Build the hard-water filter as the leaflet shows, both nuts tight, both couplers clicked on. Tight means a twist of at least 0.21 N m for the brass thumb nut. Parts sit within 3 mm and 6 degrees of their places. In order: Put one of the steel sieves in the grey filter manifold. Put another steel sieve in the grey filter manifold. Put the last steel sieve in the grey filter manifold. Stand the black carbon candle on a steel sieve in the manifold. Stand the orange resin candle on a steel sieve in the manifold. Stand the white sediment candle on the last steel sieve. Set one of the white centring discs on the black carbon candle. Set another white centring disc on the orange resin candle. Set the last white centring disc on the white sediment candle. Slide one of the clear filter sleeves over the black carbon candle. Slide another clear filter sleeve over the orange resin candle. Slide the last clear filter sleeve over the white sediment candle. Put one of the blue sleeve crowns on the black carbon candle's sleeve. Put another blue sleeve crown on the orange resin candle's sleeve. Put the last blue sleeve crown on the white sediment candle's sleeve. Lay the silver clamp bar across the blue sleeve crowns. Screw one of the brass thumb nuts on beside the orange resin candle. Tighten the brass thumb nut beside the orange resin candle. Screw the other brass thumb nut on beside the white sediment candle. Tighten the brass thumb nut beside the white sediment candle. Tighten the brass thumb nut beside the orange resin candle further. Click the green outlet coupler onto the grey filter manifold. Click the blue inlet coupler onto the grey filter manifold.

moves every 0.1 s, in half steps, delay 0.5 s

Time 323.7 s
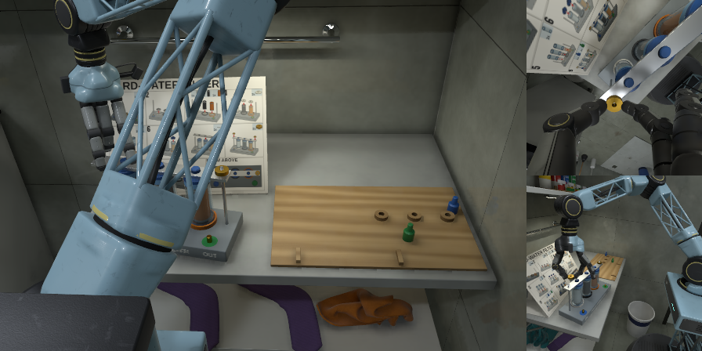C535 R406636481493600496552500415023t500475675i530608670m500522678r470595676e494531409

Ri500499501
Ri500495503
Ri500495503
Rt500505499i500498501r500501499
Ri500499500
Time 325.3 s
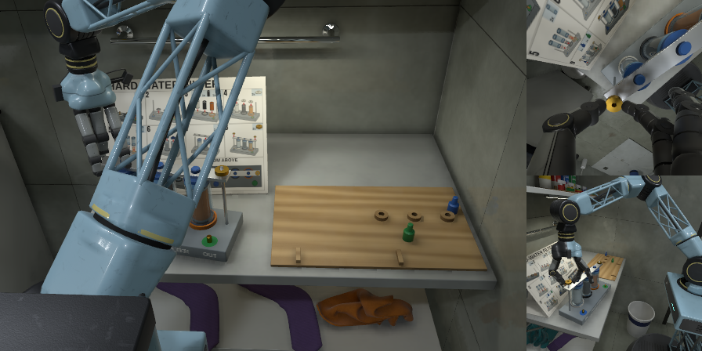C535 R402640481494600496557500418025t500475676i530599675m500523677r470595676e491534414

Rt500507498m500488496
Rt500508498i500499500m500486496
R501500502500510500500t500510497i500499500m500482494
R501500502500528500500t500511496m500480493
R500500500500552500500t500512496i500499500
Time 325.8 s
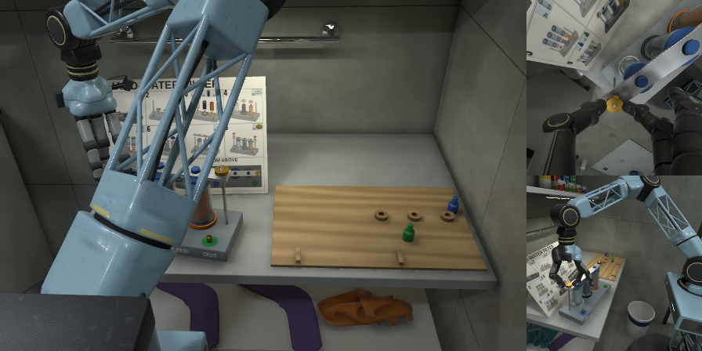C535 R402643481494600496557500418025t500475675i530597676m500523677r470595676e491535415

R500500500500576500500
R500500500499590498500e460456470
R500500500499596498500
R500500500500596500500
R500500500500596500500
R500500500500594500500
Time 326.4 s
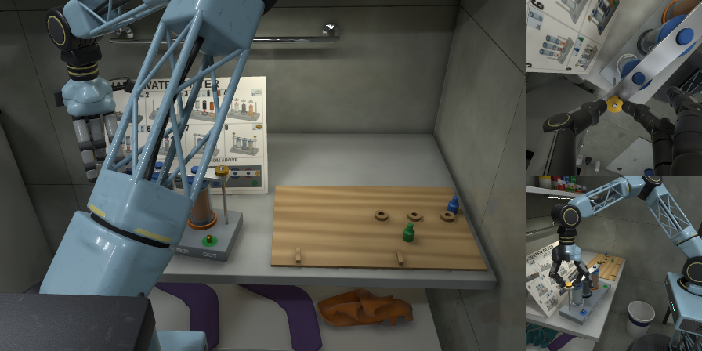C535 R402643481493600497541500409024t500476675i530595676m500523677r470595676e489532413

R500500500500594500500
R499500498502596499500
R499500498499596498500
R500500500499594498500
R498500501497594500500e455488493
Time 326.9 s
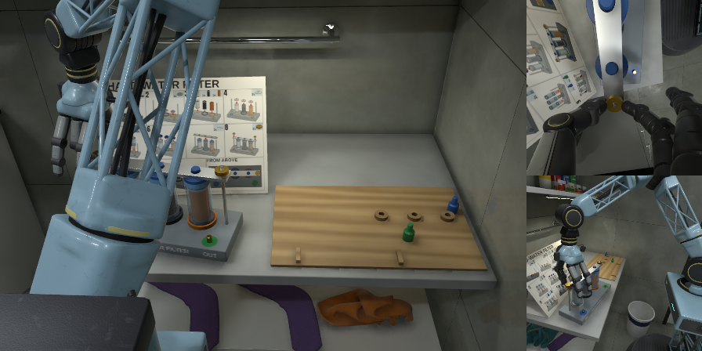C535 R402643481494600502458500409023t500476675i530594676m500522677r470595676e476520405

R498500501497594500500
R498500501497594500500
R500500500497594500500
R500500500497596503500
R500500500497596503500
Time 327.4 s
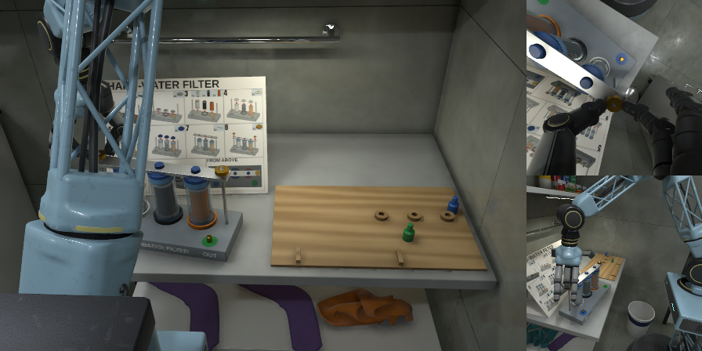C535 R402643481498600506404500473023t500475675i530594676m500522677r470595676e461512399

R500500500497594503500
R498500501497594503500
R500500500500596503500
R499502498500596503500e481496492
R497500500500594503500
